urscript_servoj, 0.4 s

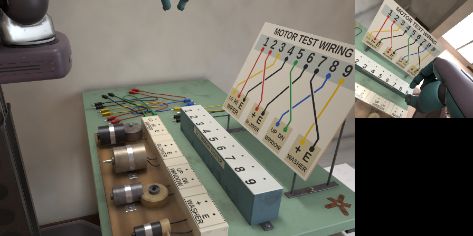R joints 55 9 -6 100 37 57 -77, 354 -326 431, -5 -1 -100, 100 -2 -4, 5, tips 15 32 125, 16 60 126, 6 44 75, -10 40 67, -21 39 60. Torso joints 799. Base. Camera 148 -930 489, 30 85 -43, 94 -33 0
servoj([0.9596, 0.1616, -0.1108, 1.7519, 0.6404, 0.9917, -1.3463])
rq_move(242)
set_thumb([0.015, 0.032, 0.125])
set_index([0.016, 0.060, 0.126])
set_middle([0.006, 0.044, 0.075])
set_ring([-0.010, 0.040, 0.067])
set_little([-0.021, 0.039, 0.060])
set_torso([0.799])
set_base([0.000, 0.000, 0.0000])

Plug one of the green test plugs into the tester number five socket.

servoj([0.8566, 0.2160, -0.1410, 1.8212, 0.3741, 0.7751, -1.1655])
set_index([0.015, 0.061, 0.126])
set_middle([0.006, 0.044, 0.074])
set_base([0.000, 0.000, -0.0001])
